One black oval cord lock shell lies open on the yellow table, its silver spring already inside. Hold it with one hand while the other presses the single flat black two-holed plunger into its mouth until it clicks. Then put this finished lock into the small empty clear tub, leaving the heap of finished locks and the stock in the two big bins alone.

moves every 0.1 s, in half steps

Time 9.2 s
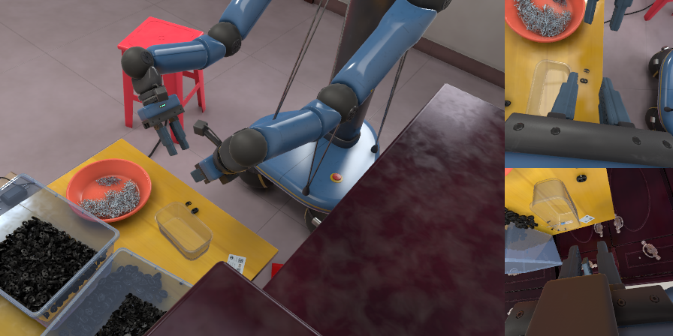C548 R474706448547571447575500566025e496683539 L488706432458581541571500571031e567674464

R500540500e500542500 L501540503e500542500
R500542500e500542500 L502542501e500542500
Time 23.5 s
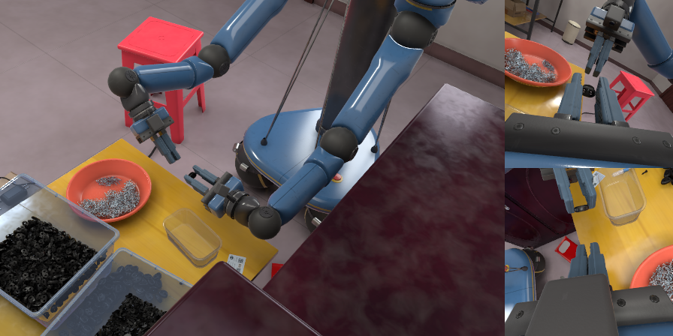C548 R469719453558563449426515434013e489700538 L481715438422509562557469576022e575707464

R473506525500500500540 L497516478491482471500
R489502509500500500530 L499516477489480471500
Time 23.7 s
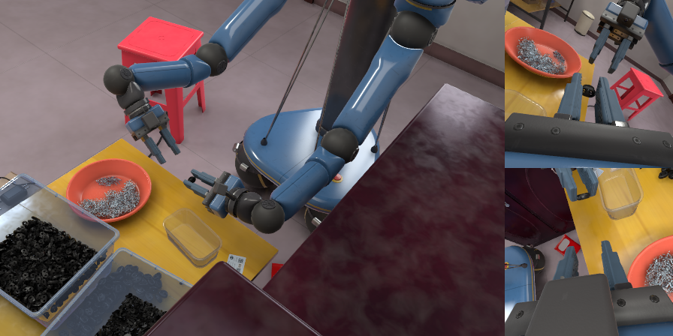C548 R466719454559563449426515434042e487700539 L480717435420520556548465581022e577709465

L500516475489480469500
L498514474489482469500
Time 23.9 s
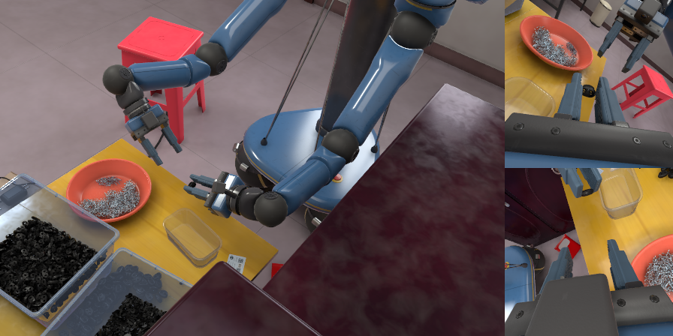C548 R466719454559563449426516434050e487699539 L480719432419532549537463585022e577710466

L499516477491482470500
L499516477491480470500
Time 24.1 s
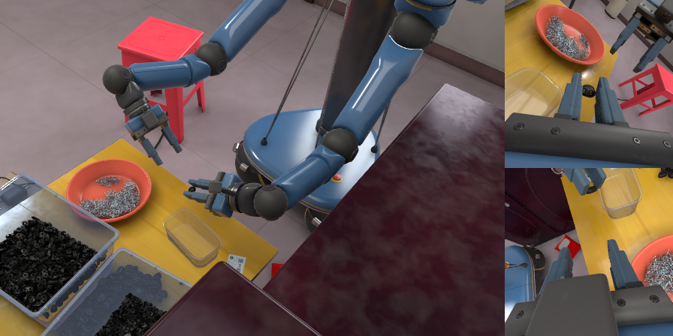C548 R466719454559563449426516434050e487699539 L480720430420540544529462588022e577710466

L501514477489480469500
L501514477489482469500
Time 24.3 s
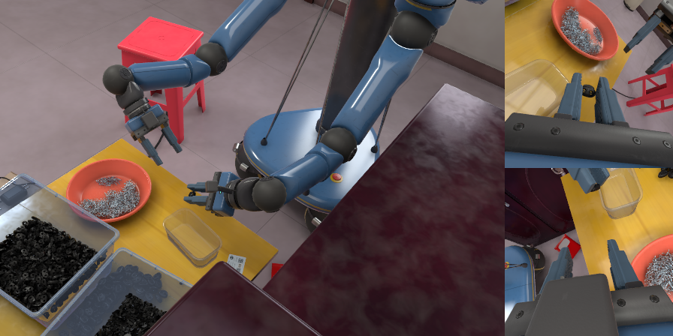C548 R466719454559563450426516434050e487699539 L481722428422551536518462591022e576710467

L502514475489482469500
L502514475489482469500
